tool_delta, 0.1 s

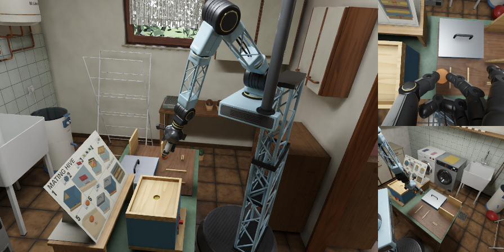R -92 719 1108, -35 94 7, 8 -4 100, 13, tips 0 -15 179, 30 109 168, 0 22 180, -30 -25 119. Camera 1012, 2 45 89, 100 -6 0

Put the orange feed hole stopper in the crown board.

R497442490500500500487t500508498i500500500m500488496r500500500
